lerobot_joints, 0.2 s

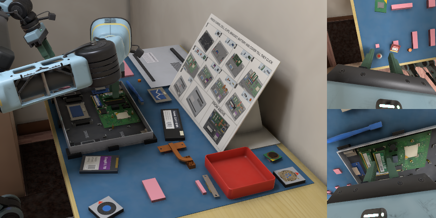R joints 129 0 -98 78 -80 84 -104, 505 67 57, -1 0 -100, 0 -100 0, 29. L joints 125 113 -96 138 -95 66 5, 344 440 47, 38 -13 -92, -35 -94 -1, 41. Torso joints 342. Base. Camera 223 -1200 734, 29 82 -50, 94 -33 1
{"right_j1.pos": 129.3, "right_j2.pos": 0.3, "right_j3.pos": -98.0, "right_j4.pos": 77.8, "right_j5.pos": -80.3, "right_j6.pos": 83.9, "right_j7.pos": -103.7, "right_grip.pos": 27, "left_j1.pos": 125.3, "left_j2.pos": 112.6, "left_j3.pos": -95.7, "left_j4.pos": 137.6, "left_j5.pos": -95.0, "left_j6.pos": 66.2, "left_j7.pos": 5.1, "left_grip.pos": 37, "t1.pos": 342.1, "forward.pos": 0.0, "left.pos": 0.0, "turn_left.pos": 0.0}

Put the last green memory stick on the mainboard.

{"right_j1.pos": 128.8, "right_j2.pos": 0.8, "right_j3.pos": -98.3, "right_j4.pos": 78.5, "right_j5.pos": -80.8, "right_j6.pos": 83.1, "right_j7.pos": -103.5, "right_grip.pos": 23, "left_j1.pos": 125.4, "left_j2.pos": 112.7, "left_j3.pos": -95.7, "left_j4.pos": 137.6, "left_j5.pos": -95.0, "left_j6.pos": 66.2, "left_j7.pos": 5.0, "left_grip.pos": 37, "t1.pos": 342.1, "forward.pos": 0.2, "left.pos": 0.0, "turn_left.pos": 0.0}
